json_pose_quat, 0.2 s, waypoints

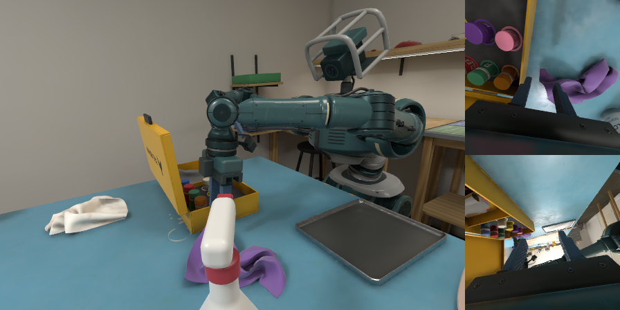R 440 -124 152, 0 80 -60, -100 0 -1, 60. L 634 210 76, 13 1 -99, -6 100 0, 42. Base. Camera 792 669 338, -38 -88 -29, -91 41 -6
{"right": {"position": [0.440, -0.124, 0.152], "rotation": [0.320, -0.633, 0.630, 0.316], "gripper": 0.060}, "left": {"position": [0.634, 0.210, 0.076], "rotation": [0.065, -0.030, 0.997, 0.002], "gripper": 0.042}, "base": [0.000, 0.000, 0.000]}

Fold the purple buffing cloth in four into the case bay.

{"right": {"position": [0.438, -0.125, 0.152], "rotation": [0.326, -0.628, 0.627, 0.325]}, "left": {"rotation": [0.067, -0.030, 0.997, 0.002]}}
